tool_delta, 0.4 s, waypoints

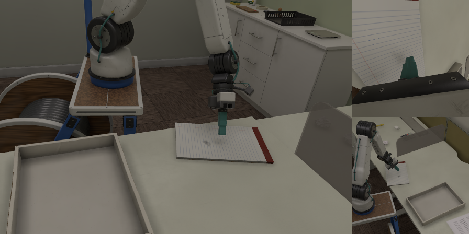R 194 520 807, 4 84 -54, 7 -54 -84, 0. Camera 574, 4 51 86, 100 -8 0

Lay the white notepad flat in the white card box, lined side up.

R509488519496501500501
